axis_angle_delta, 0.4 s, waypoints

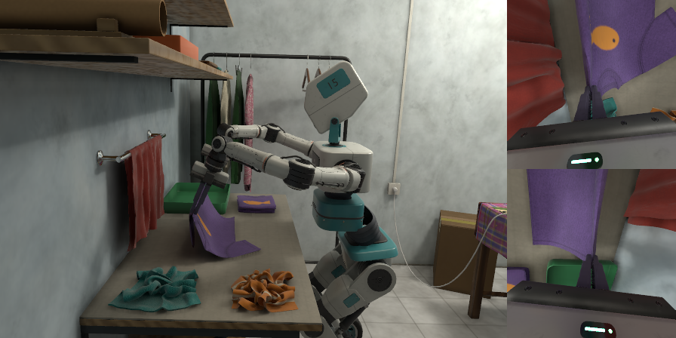R 640 -127 908, 39 0 -92, 92 5 39, 4. L 617 307 908, 38 0 -92, -92 -5 -38, 4. Base. Camera 407 1674 1349, 0 -98 -20, -100 -1 3

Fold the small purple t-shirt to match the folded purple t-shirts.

right position: 1.1 -0.7 5.8; rotation: -0.02 -1.00 -0.04 8.2; gripper: 0.0
left position: 1.2 -0.7 5.7; rotation: 0.04 -1.00 0.00 8.8; gripper: 0.1
base: 0.0 0.0 0.0
